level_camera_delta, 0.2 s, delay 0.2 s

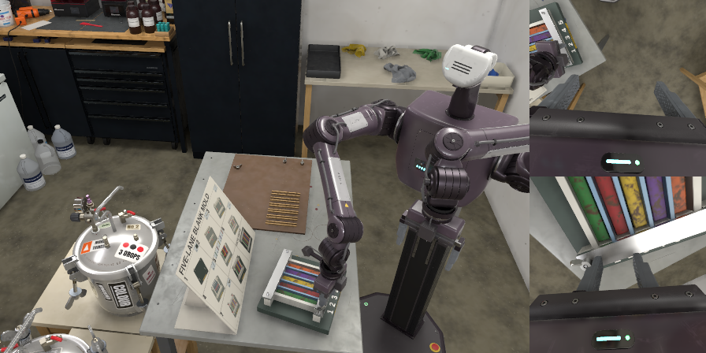R 183 1080 772, 0 100 0, 60 0 80, 44. L 370 758 667, 0 100 0, 76 0 -65, 110. Base. Camera 1162, 0 62 78, 100 1 0

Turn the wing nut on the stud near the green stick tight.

R498500468500481500499 L501500499500500500500
